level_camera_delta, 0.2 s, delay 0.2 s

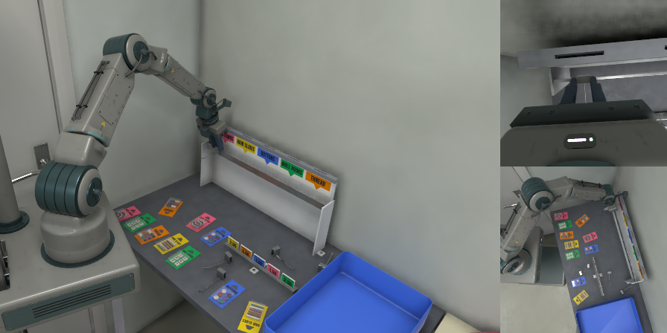R -65 705 1369, 23 94 25, 74 0 -67, 25. Base. Camera 906, 4 50 87, 100 -8 0

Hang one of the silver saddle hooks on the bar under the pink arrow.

R501504500500500500475 B500500500
